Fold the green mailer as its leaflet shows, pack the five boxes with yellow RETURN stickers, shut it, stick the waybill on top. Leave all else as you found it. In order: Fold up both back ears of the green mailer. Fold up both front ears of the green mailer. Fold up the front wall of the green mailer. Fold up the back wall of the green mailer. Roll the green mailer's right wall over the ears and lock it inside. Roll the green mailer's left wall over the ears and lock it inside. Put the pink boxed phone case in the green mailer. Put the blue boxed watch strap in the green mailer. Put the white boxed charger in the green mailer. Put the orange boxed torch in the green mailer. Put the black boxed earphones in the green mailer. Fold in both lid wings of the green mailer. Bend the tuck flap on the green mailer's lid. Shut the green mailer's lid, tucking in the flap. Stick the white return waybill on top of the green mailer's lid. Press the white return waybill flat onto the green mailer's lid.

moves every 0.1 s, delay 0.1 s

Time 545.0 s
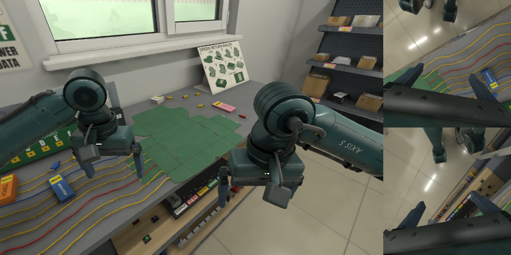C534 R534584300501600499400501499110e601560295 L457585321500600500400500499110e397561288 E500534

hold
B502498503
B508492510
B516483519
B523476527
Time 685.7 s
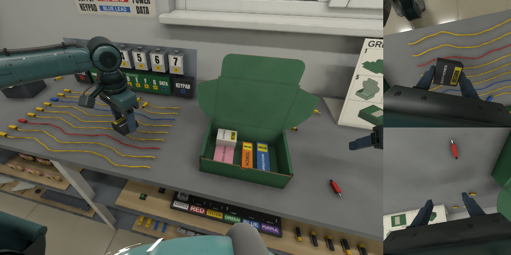C543 R613585319511586549403499523070e637528223 L455591348496600503420495560056e395533302 E515543

L552493490500492499500e533490524
L553493490500492499500
L554493489500492499500
L554494489499491499500
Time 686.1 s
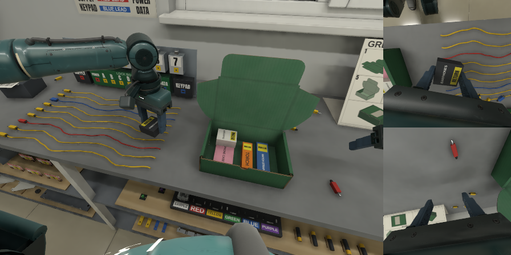C543 R613585319511586549403499523070e636528223 L477588344497600502414496550056e408530312 E515543

L553494489499491499500
L553494490500492499500e543493515
L554494489500492498500e545492512
L553495489500491498500
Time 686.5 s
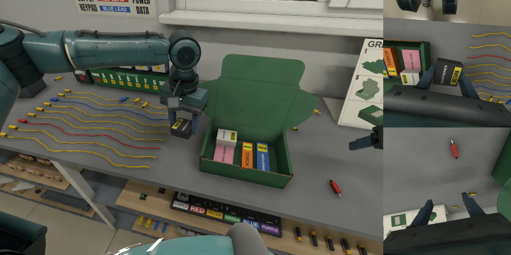C543 R613586319511586549403499523070e637528223 L500586340498600501408498539056e426528320 E515543

L549498490500491499500
L544499491500491499500
L536502493500493499500
L528504494500496499500
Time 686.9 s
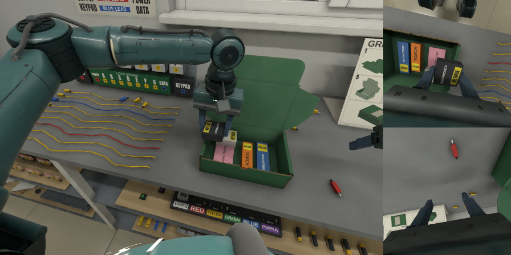C543 R613585319511586549403499523070e636528223 L520584336499600500404499527056e445526323 E515543

L518507496500498499500
L509508498
L503506499
L501502500
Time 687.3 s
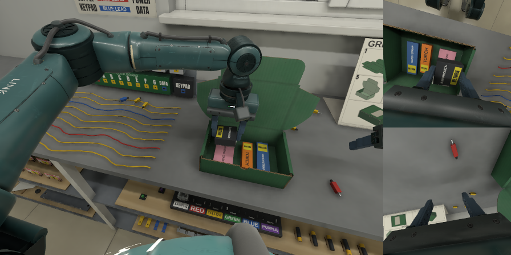C543 R613585319511586549403499523070e637528223 L527587334500600500403500524056e453528323 E515543

hold
hold
L502507501e503500500
L504515501
L504523501
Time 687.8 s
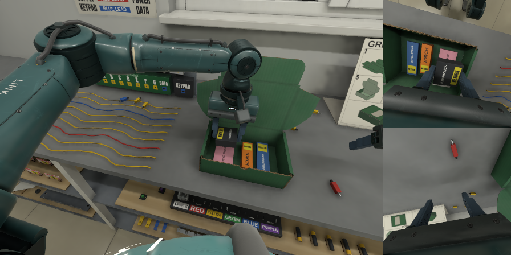C543 R613585319511586549403499523070e637528223 L527590335500600500403500524056e453529323 E515543

L503528501
L501528500
L500524500
L500517500
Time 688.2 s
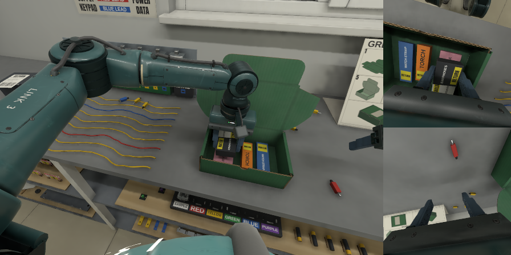C543 R613586318511586549403499523070e636528223 L528601335500600500403500524056e455534324 E515543

L500513500
L500508500
L500505500
L500503500
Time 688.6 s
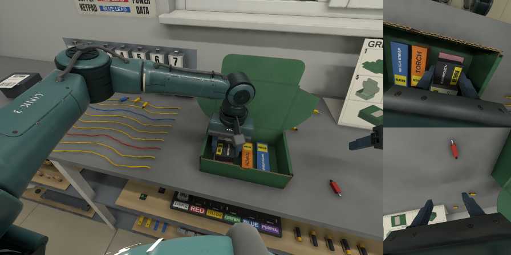C543 R613586319511586549403499523070e637528223 L528605335500600500403500524056e455537324 E515543

hold
hold
L500500500500500500500
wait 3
R495491503500500502460 L500500500500500500514
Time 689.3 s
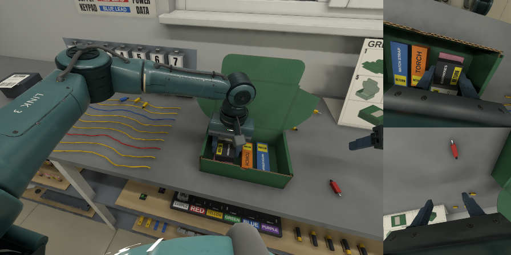C543 R613586319511586549403499523070e637528223 L528605335500600501403500524056e456537324 E515543

R489482506499499505460 L500499500500500500509
R479475512499498508460 L500492500
R471473517498498510460 L500483500
R463470521498498512460 L499471501499500500500
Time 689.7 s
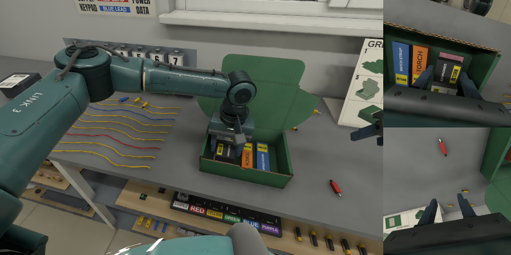C543 R606578322503588548403491521044e636525226 L528603335500600501403500524065e455537324 E515543

R458469524498498513460 L498463502499500499500
R457469524498498514500e487480531 L491462509500500494500
R457469524498498514500 L482466517500499489460
R456466525498498514500 L472471525499499486460
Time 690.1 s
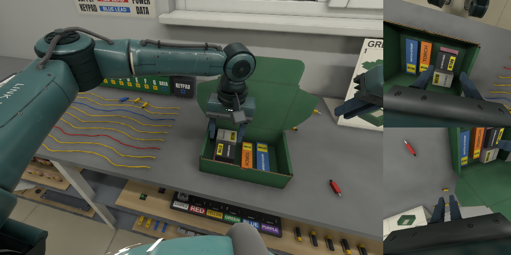C543 R589565332485588544405474520008e631518238 L526589337505600500403505524065e451531324 E515543

R457468524497497513500 L468478527499499486460e449501494
R457467524497497513500 L466481529499499486460e450503491
R458467524497498513500 L466481529499499486460e455504489
R458467524498498513500 L467481530500499485463
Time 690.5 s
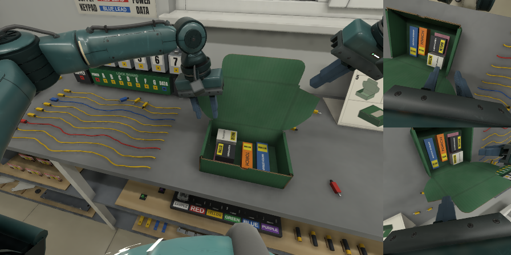C543 R571551342467586539411458518000e624512251 L512579349526597500406525522033e431531322 E515543

R458469524498498513500 L469481531500498483500
R460472523497498512500e475495528 L475482531500498482500
R463476521497498511500e474494526 L483485529500498481500
R469483518498498510500 L493490523500499483500
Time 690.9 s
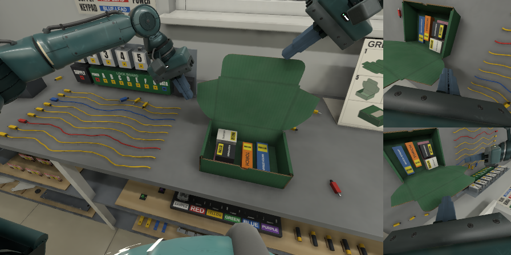C543 R554539352451580535420443518000e614509264 L500571361549587501415548520000e416535316 E515543

R475490515499499509500 L499495518500499486500
R484500510499500506500 L503499512500499490500
R491506506 L504500507500499493500
L503500503
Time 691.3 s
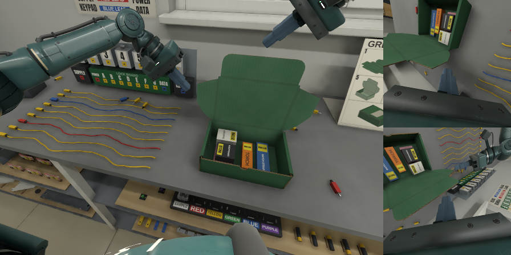C543 R545536357443575532426436519000e607510272 L499569368564577501425563519000e412539315 E515543

hold
hold
hold
R501506496
R501510493
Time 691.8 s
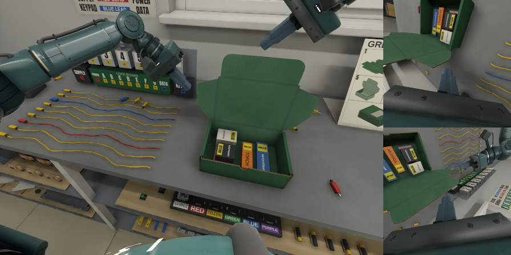C543 R544537357443575532426436519000e606511273 L500569369566575502426564519000e412540315 E515543

R501510491 L500500500
R499507490
R496505485
R494503479
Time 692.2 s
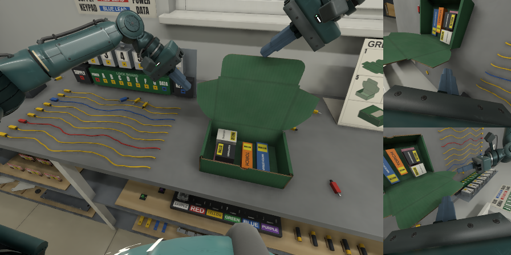C543 R544540354443575532426436519000e610512270 L500569369566576502426564519000e412540315 E515543

R494504477
R495507478
R494511479500499500500e510498487
R494512479
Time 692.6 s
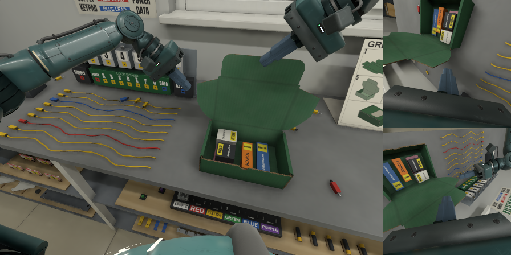C543 R542543345443575533426436519000e615512265 L500569369566576502426564519000e412540315 E515543

R496513483
R497515487
R498519491
R498523492
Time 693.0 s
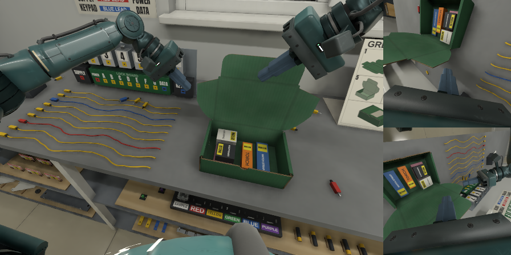C543 R540548337443575532426436518000e618512261 L500569369566576502426564519000e412540315 E515543

R499527496
R500528501
R502524507
R502517508
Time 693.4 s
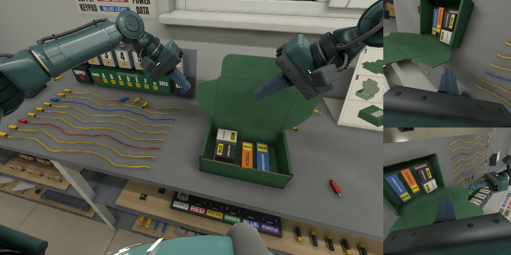C543 R540559336443575532426436518000e620516261 L500569369566576502426564519000e412540315 E515543

R499507496e501498498
R498499480
R509496473
R525499476
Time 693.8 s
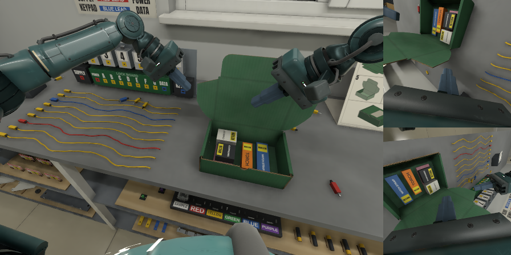C543 R540563334443575532426436518000e621517260 L500570369566576502426564519000e412540315 E515543

R539503482
R547504488
R550506495500500499500e515513472
R551507501e511511477
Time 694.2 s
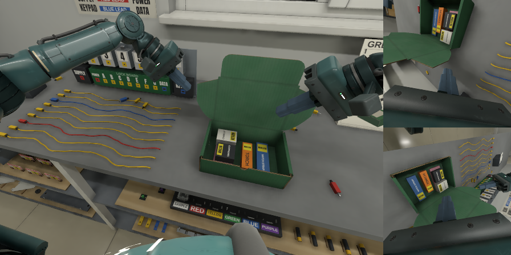C543 R554563326442575532426435518000e630522247 L500570369566576502426564519000e412540315 E515543

R551508505e508511483
R550509509499500500500e505510491
R549510515 L502500498
R545509519 L503500496
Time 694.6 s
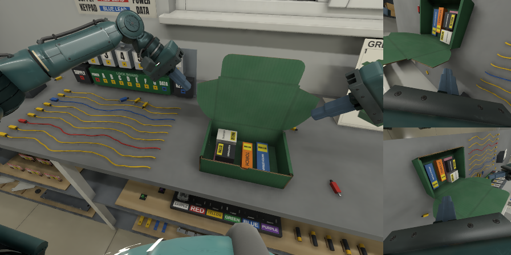C543 R575566328443575532426435518000e633526239 L500569369566576502426564519000e412540315 E515543

R535508523 L504500494
R525506525 L503500495
R510504521 L502500497
R499502515
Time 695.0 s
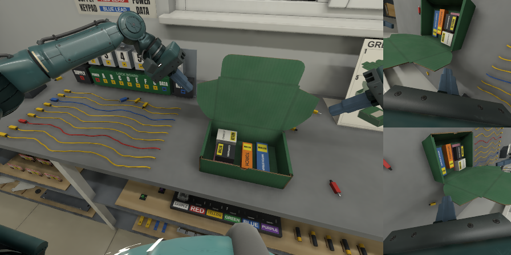C543 R590569337442575532426435518000e632529245 L501569367565576502426564519000e412540315 E515543

R496501508
hold
hold
hold
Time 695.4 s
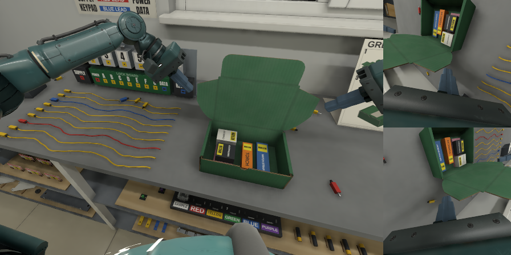C543 R590570341442575532426436518000e630529249 L502569366565576502426564519000e412540315 E515543

R496500504 L505499500
R492500508 L510498500
R490501507 L510499499
R492500501 L506500496
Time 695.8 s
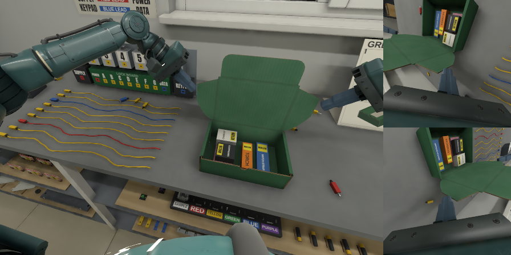C543 R588570343443575532426436518000e630529250 L504569366566576501426564519000e413540316 E515543

R493499493 L502500490
R493499487e504495489 L501499485
R492499485500500500500e505496486 L500500482e490498494
R490499485e505499487 L501500482499500499500e490497495
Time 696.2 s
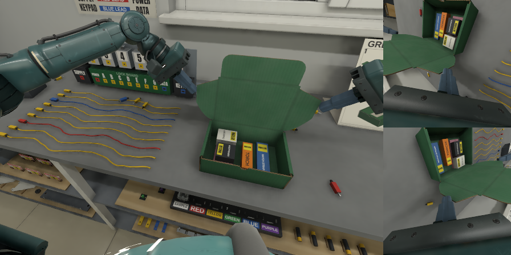C543 R586570340443576533425436519000e630528248 L504568363565576502425564518000e412540315 E515543

R486499485e504499490 L504499480
R482499486 L509499478
R475498488 L515498476
R471499491 L520499478
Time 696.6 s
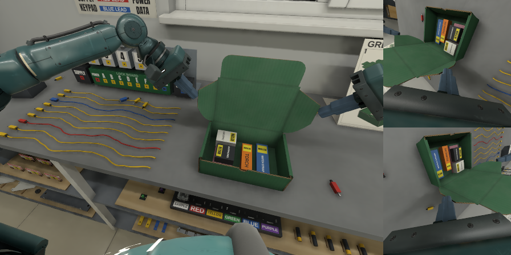C543 R581569334444576533425436519000e632527244 L506568355566575502426564518000e408539313 E515543

R468500496 L526500481
R469501501 L528501486
R477501503 L520501492
R490501502 L508501498
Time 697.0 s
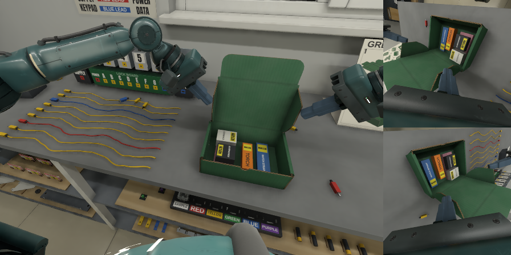C543 R569569332443576532425436519000e631526245 L516568348566575502426565518000e412538315 E515543

R511500498 L489501504
R529500496e506503486 L473501510
R540501498e506505486 L465501518
R539500506500501500500e503504493 L469499525500499500500
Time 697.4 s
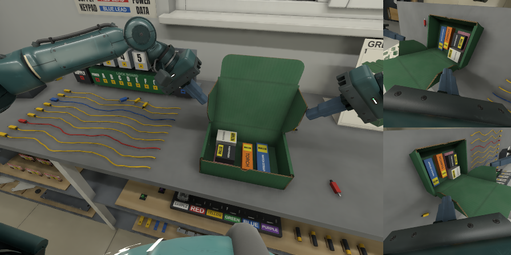C543 R576569331443576532426436519000e632526244 L510568350566575502426565518000e410539314 E515543

R520495523500508500500e496497509 L494494530500493500500
R499489536500514500500e490489521 L519490531500487500500
R489491532500511500500 L525492523500489500500
R490497520 L518497513
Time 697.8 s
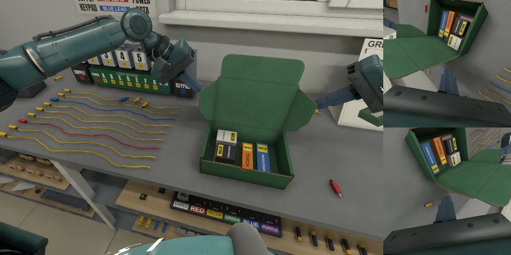C543 R581566342447576539429436528000e631525246 L509565362565575509424565509000e411538314 E515543

R494500509 L509500505
L504500501
hold
hold
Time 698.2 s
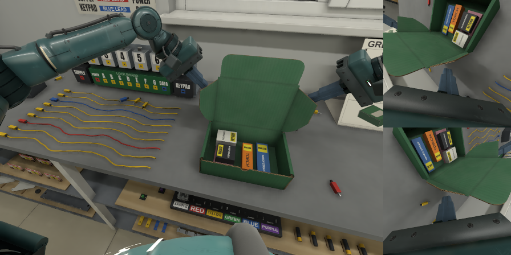C543 R579566345448576540429436529000e628524251 L513565364565575510424565508000e416537317 E515543

R499493505500499500500
R497485511
R493479519500498500500
R489478525500497500500
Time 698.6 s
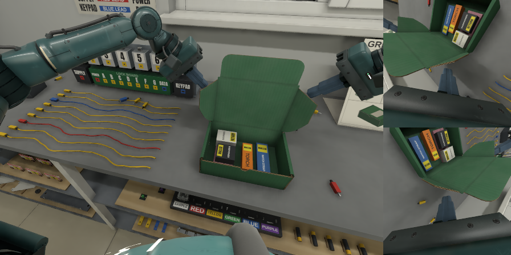C543 R579562348448576539429436528000e627523253 L513565364565575510424565508000e416537317 E515543

R484475528500496500500
R478472528500496500500
R471469523501496500500
R466469516501497500500e474483521
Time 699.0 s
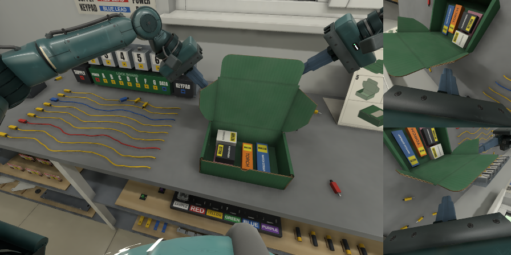C543 R571551360445576536427436524000e618520265 L513565364565575510424565508000e416537317 E515543

R463469506500497500500
R462470498500497500500
R464475492500497500500
R467480488501497500500
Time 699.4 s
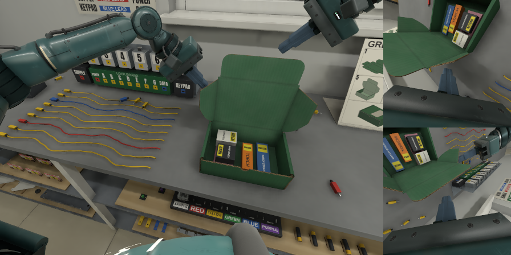C543 R556539361444576533426436520000e608513272 L513565364565575510424565508000e416537317 E515543

R472489487500497500500
R479497489500498500500
R487505493
R495508497500499501500
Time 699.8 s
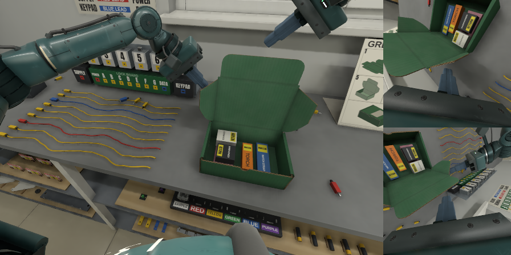C543 R545535356443576532425436518000e606509272 L513565364565575510424565508000e416537317 E515543

R499507499
hold
hold
hold
R501507500
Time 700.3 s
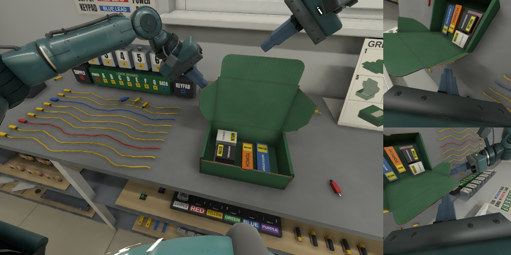C543 R544537356442575531425436517000e607510272 L513565364565575510424565508000e416537317 E515543

R501512500
R501513498e504501497
R500508497
R499503497
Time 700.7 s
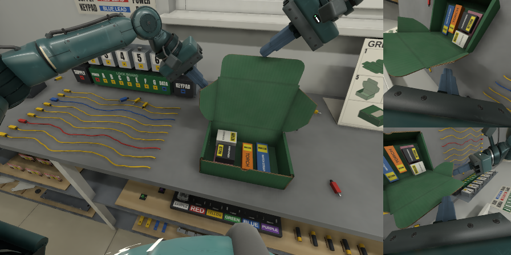C543 R545541355442575531426436517000e608511271 L513565364565575510424565508000e416537317 E515543

hold
R500503500500500499500
hold
hold
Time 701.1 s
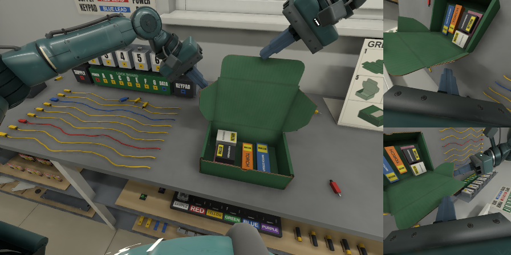C543 R545541355442575532425436517000e609511270 L513565364565575510424565508000e416537317 E515543

R497504489
R494505478
R493507474
R494511477
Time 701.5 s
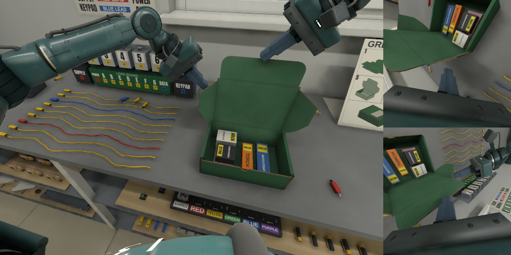C543 R544542351442575532425436517000e612510268 L513565364565575510424565508000e416537317 E515543

R494515478
R494520479
R495524483
R496527488
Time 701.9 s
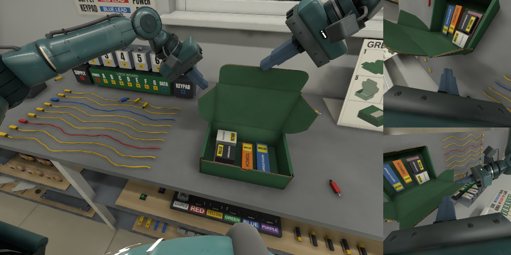C543 R542543341442574534426435516000e617510262 L513565364565575510424565508000e416537317 E515543

R497533491e504505498
R497533493
R498531496
R500531500
